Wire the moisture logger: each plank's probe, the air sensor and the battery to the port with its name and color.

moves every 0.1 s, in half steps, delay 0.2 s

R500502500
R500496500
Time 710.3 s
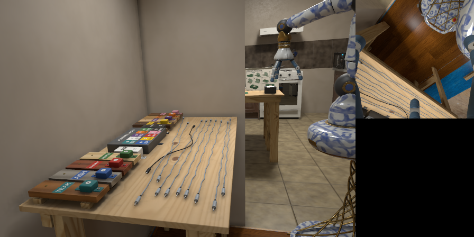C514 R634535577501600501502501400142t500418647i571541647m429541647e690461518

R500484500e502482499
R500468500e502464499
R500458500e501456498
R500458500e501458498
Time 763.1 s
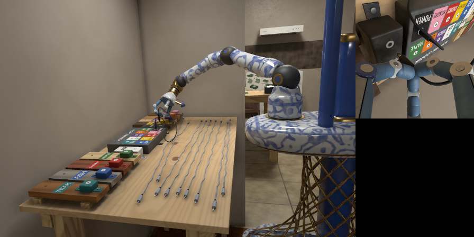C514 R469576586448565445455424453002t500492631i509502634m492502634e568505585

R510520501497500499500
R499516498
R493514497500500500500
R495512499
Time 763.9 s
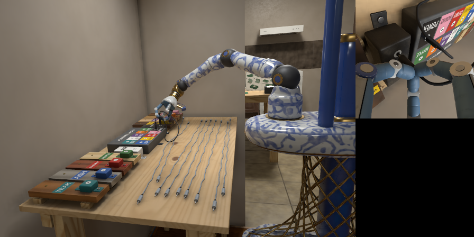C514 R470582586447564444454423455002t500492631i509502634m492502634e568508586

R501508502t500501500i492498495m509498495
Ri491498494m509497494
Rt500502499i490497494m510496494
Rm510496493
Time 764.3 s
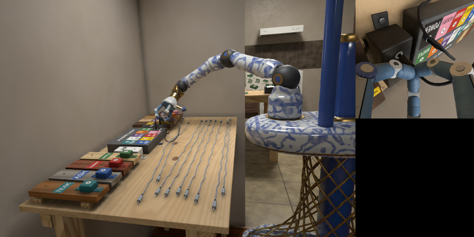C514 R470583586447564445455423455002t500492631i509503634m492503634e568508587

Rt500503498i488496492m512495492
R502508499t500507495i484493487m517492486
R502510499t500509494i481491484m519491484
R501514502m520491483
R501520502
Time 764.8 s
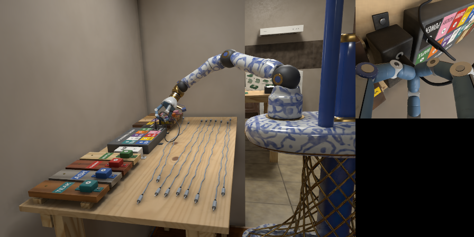C514 R470583586447564445455423455001t500493630i509503634m492503634e568508587

R500522500
R500524500i480490483m520490483
R502524499
R502526499
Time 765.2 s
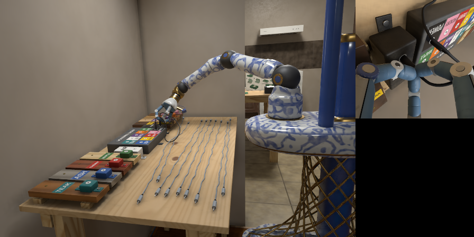C514 R470584586447564445455423455001t500494630i509504634m492504634e568510587

R500526500t500507494
hold
R500518500
R500510500t500506495
R500506500
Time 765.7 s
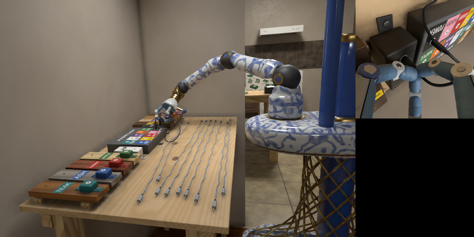C514 R470585586446564445455423455001t500495630i509505634m492505634e568510587

R502504499
R502502499
R500500500
Rt500508494
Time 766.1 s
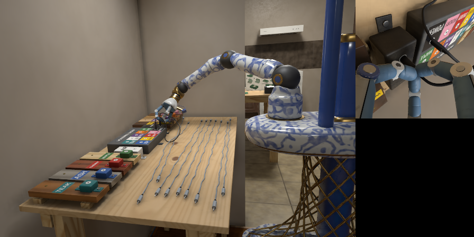C514 R470584586447564445455423455000t500494630i509504634m492504634e568509587

Rt500507495i482491485m518491485
Rt500505497i484493488m516492488
hold
Rt500505496
Rt500501498i490496491m510496491
Rt500494500i500502495m500502495
Rt500489502i507506498m493506498
Rt500489502i508507499m491507499
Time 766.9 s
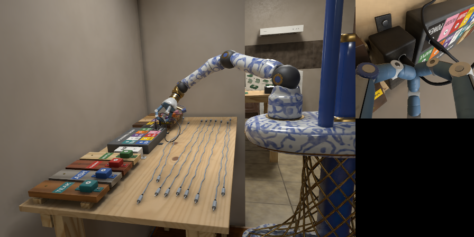C514 R470584586447564445455423455000t500493631i509503635m492503635e568509587

Rt500492502i508506501m492506501
Ri504503500m496503500
Rt500499500i501501500m499501500
R503500501
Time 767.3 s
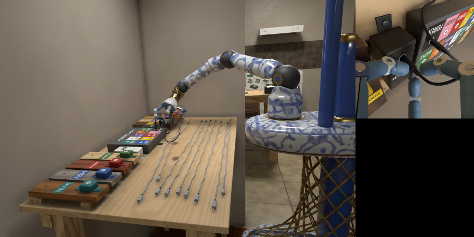C514 R470584586447564445454423455020t500482633i516509633m484509633e568509587

R506492506
R513482513
R519468521
R528454528t500497500i502501500m498501500
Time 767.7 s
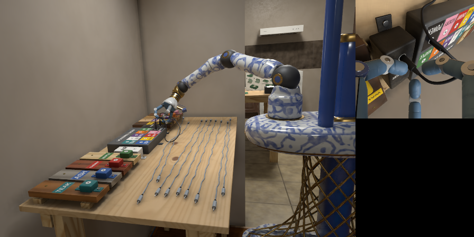C514 R471583587447564445454423455023t500480633i517510632m483510632e568509587

R536436537i503502500m497502500
R541422545t500498500i502501500m498501500
R542424552504504500500t500494500i506504500m494503500
R541434557511508496500t500489501i510506502m490506502
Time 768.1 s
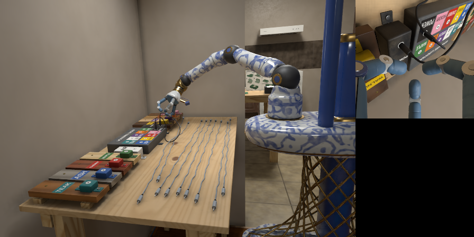C514 R478570594447564445454423455027t500478633i519511632m481511632e575500588

R536454565520514490500t500487506i514508508m486508508
R529476569528522488500t500485513i515509514m485509514
R525494569532526488500t500484511i516509511m484509511
R524502572536528486500t500488507
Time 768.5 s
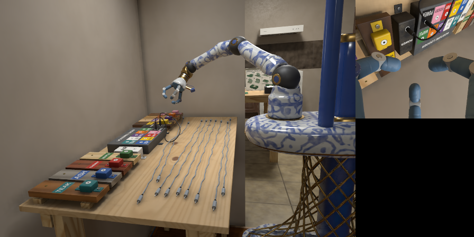C514 R486558606446571454449429451048t500468635i528516635m473516635e580492586

R523506575539530484500
R521506574541532483500
R521506574539532484500t500498500
R521508574539530484500t500498500
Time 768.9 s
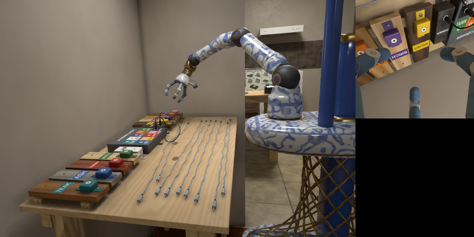C514 R492558625449585491429452448082t500452647i543525646m457525646e581480578

R521510574539530484500
R518512569537530485500
R516516562536528486500
R515522556532524488500
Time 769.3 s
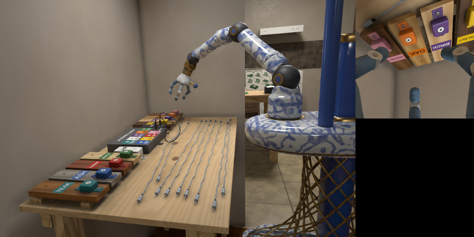C514 R497559642461588525414475455084t500450647i543525646m457525646e574478570

R514526550528520488500
R510530545526520489500
R509534539524518490500
R507536535521516492500
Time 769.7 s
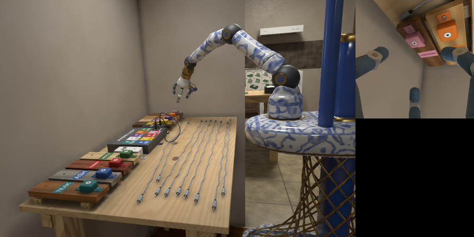C514 R500562654473584547407490465084t500450647i543525646m457525646e566480566

R508540533519514493500
R507542531518514491500
R505540527516514493500
R506542526516512493500
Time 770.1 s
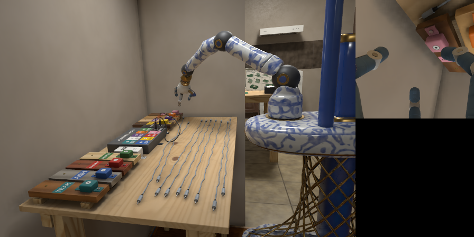C514 R502569662484576562403500475084t500450647i543525646m457525646e555489563

R509542527518512494500
R506538526516512495500
R503524517510508497500
hold
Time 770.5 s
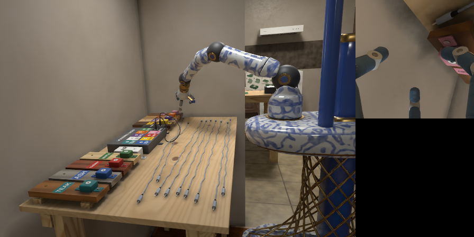C514 R504577669494569572401507485084t500450647i543525646m457525646e546501560

R502502499502500499500
hold
R501504497
R500504488498500501500
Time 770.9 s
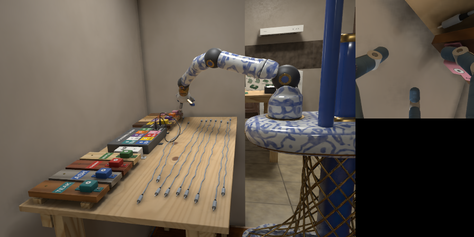C514 R505579671498566575401509489084t500450647i543525646m457525646e544506560

R501506474497498502500
R499508456492496502500
R499510444490496503500
R501512446490498503500
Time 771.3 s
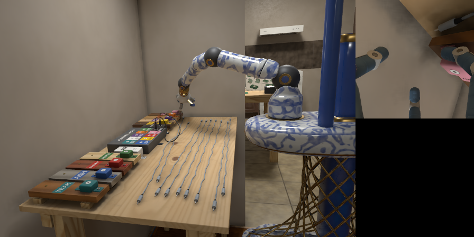C514 R505580667496567574401508488084t500450647i543525646m457525646e544503556

R501516451490498503500
R499522468
R497526483
R499532494
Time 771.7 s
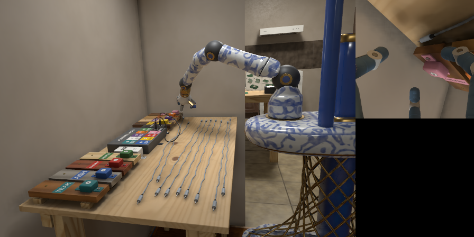C514 R505583657493571570401505485084t500450647i543525646m457525646e544498552

R498530497
R497526499
R496522500
R496518500
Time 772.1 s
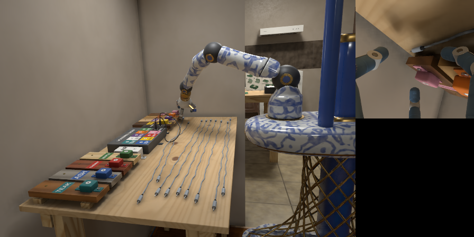C514 R504588654493572569401505485084t500450647i543525646m457525646e542501551

R498512501
R505506501
R513504502
R518504503
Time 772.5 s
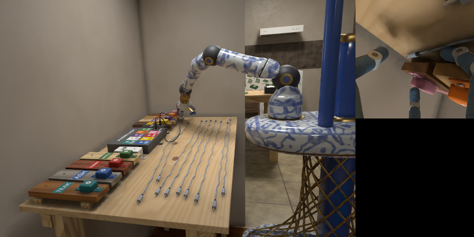C514 R504592654493572569401505485083t500450647i543525646m457525646e541503551

R521504504
R519504505i502499501
R518502508i503499501
R517502513
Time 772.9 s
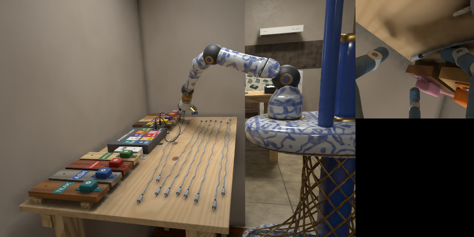C514 R507592655493572569401504485083t500450647i542526646m457525646e542502552

R513504518
R511504519i504499500
R512504521
R512504521
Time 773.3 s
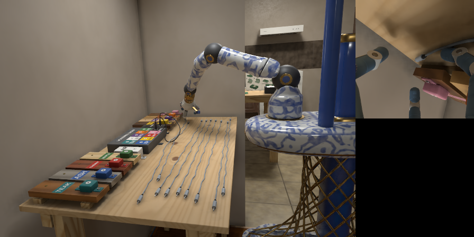C514 R510592657493572569401504485083t500450647i542525647m457525646e543501554

R511504522
R511504522i504499500
R510504520
R509504515
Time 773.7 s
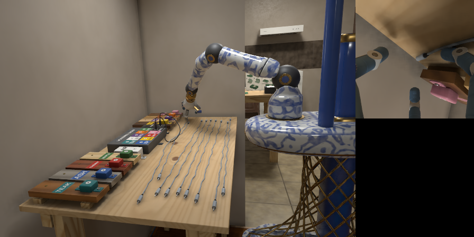C514 R513592662493572569401504485084t500450647i543525646m457525646e545501558

R507502512
R502488508i504499501
R498474504501498497500t500503500i499498501m502499500
R496474500500488493500t500508497i491496497m507496497
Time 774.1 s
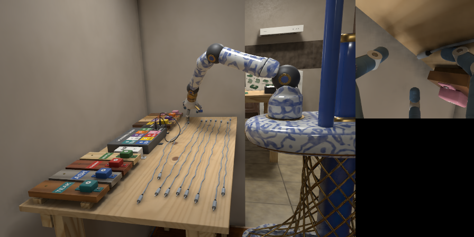C514 R515592664493572569401504485084t500450647i543525646m457525646e546501560

R499484498501476486500t500512493i489496495m510494493
R501490497501470478500t500512490i489495491m510494491
R501496495502466476500t500512489i489494488m511494489
R501500495501462474500t500510493i490494491m510494493
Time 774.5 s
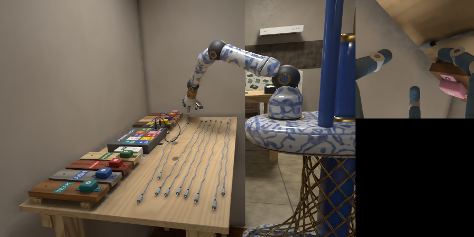C514 R515586665491572568403510476069t500458644i538521644m463521643e549497561

R500502496501462474500t500507496i490495495m509495496
R502502496502462473500i492496499m507496499
R501504495502460473500i495497499
R501504495500460472500t500503500
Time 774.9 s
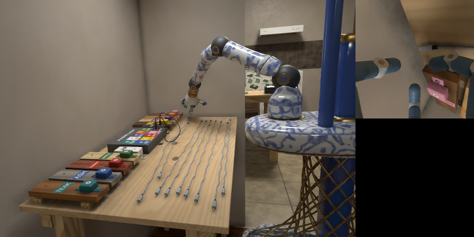C514 R515586664486574566420531449039t500472633i524514633m477513633e554492565

R502504496500460472500t500496502i496498498m504498498
R501506495501460471500t500508495i486492491m514492491
R500506493501458471500t500503498i497499499m503498498
R501506495502458473500t500504500i504502502m496502502
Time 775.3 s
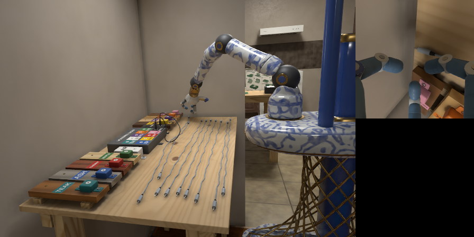C514 R515586663483576562443544430032t500473633i520511632m480511633e559490569

R502506496501460474500
R501506495500462472500
R501508495501462474500
R501510495501462474500
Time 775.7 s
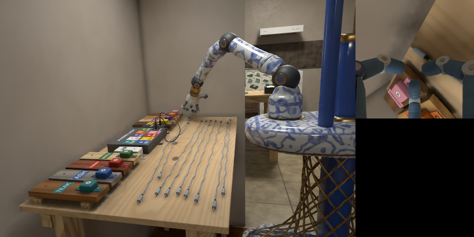C514 R515587661482580557482555418028t500477633i519511632m481511632e567489575

R501512495502464476500
R500514496501470478500
R501518497500476484500
R502526499499486491500
